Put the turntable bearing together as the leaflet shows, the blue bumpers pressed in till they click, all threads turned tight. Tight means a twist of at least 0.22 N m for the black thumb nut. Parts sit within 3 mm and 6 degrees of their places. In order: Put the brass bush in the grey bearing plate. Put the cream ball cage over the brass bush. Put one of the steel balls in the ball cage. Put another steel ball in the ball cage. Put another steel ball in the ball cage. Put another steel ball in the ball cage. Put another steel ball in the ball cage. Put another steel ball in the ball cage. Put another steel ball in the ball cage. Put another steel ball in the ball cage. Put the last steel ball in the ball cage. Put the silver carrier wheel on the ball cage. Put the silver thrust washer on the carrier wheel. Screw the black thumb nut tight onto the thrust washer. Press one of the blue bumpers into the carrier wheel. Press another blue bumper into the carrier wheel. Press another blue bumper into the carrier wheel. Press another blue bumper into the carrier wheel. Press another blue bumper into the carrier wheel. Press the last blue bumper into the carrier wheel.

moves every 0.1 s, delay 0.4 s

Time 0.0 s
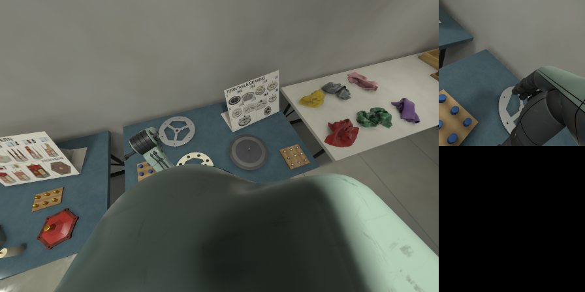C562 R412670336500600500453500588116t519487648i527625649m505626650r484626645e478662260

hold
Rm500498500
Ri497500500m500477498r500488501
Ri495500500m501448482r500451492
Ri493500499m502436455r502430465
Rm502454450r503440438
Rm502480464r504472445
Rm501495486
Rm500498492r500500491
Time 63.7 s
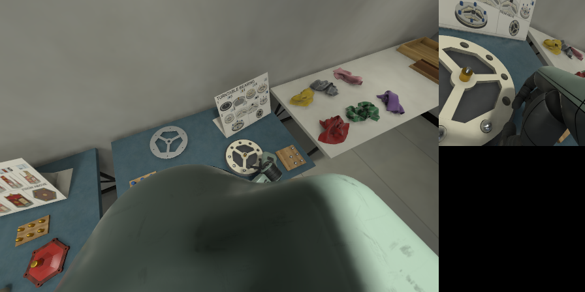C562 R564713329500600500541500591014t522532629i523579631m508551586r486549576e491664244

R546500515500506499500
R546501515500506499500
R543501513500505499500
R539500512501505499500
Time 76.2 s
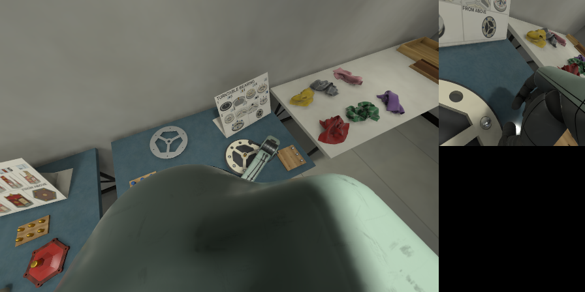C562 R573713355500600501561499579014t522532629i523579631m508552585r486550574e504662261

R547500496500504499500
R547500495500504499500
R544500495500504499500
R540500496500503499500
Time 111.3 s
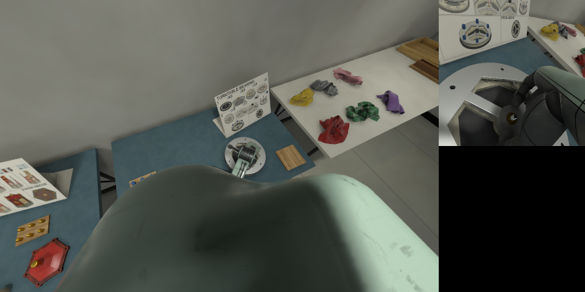C562 R538715347489599501563506577025t524524631i525582632m508554576r486552568e490664243

R501472500t498500501i497504501m500500507r500497508
R500483500t500503497i498501500m500500507r500499507
R500495500m500499506r500500505
Rm500499505
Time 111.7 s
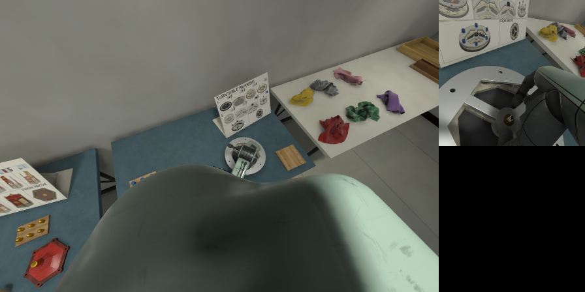C562 R538710346489599501563506577031t523520632i525587632m508554577r486551568e490664243

Ri500499500r500500502
Rm500500502
hold
hold
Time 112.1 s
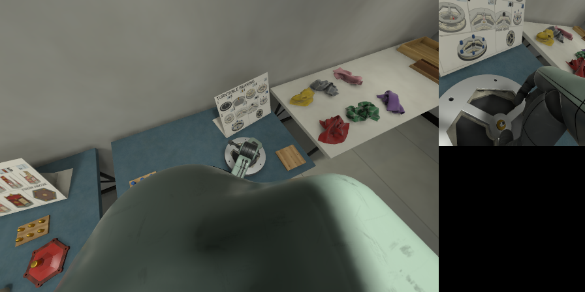C562 R538703346489599501563506577032t522521632i522591632m508553586r486548578e491664245

R500500501
hold
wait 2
R488500500500496500500t500503498i500497498
R474500500500492500500t500505498i500496498
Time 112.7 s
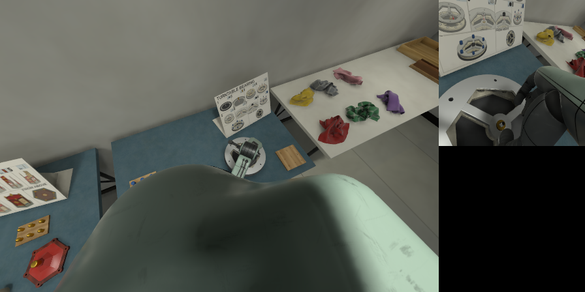C562 R538703346489599501563506577031t522522631i522590632m508552590r486548580e491664245

R461500501501490499500i500496499
R453500502501488499500i500497500
R449500501501486500500i500498500
R448500501501485500500
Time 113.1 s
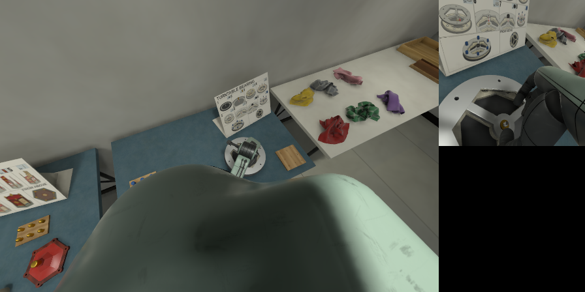C562 R534703346489599500560506580029t522523630i522589631m508552590r486548580e491664244

R447501501501485500500t501502499i501497499m500500499r500500499
R446500502501485501500t500501500i500500499m499500500r501500500
R446500502500485501500i500501500m499500500r500500501
R447500502500485500500m500500501r500500501
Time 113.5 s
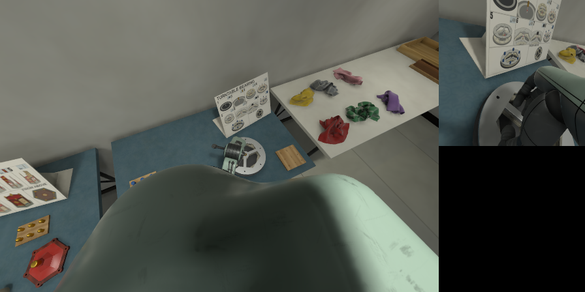C562 R514703347491600500543504590023t522527629i522585631m508552590r486548580e489664237

R447500502501485501500m501500500
R447500502501485501500
R447500502501485501500
R446500502501485501500
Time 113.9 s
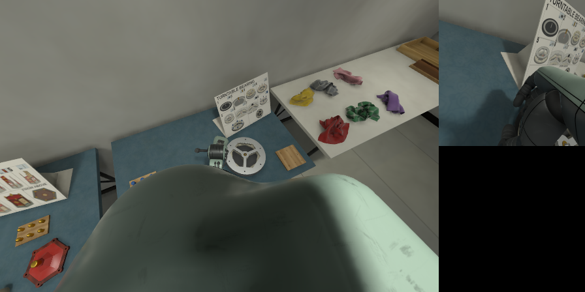C562 R490703347493600498522503598022t522528629i523585630m507552589r487548580e491664234

R446500501501485501500
R447500498500485500500
R450502489500485500500
R453503480501484501500
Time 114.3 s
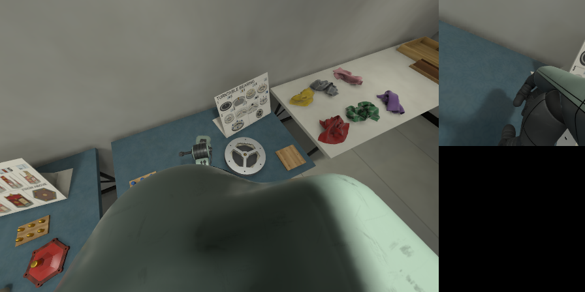C562 R466703348494600498499502600022t522528629i522585630m508552590r487548580e493664236

R458504470501484501500
R462505463500485501500
R464505460500485501500
R465505460500485500500
